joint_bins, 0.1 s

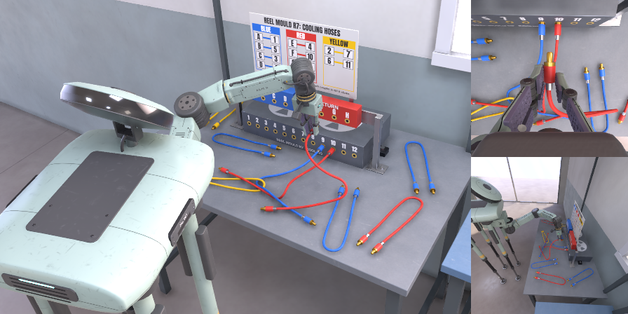R joints -14 110 82 81 -100 -94 -53, 754 -288 203, 19 -6 -98, -29 -96 0, 16. Torso joints 614. Base. Camera -675 -620 1210, 73 32 -60, 32 -94 -11

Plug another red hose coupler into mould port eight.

124 122 133 130 132 134 132 1 128 128 128 128
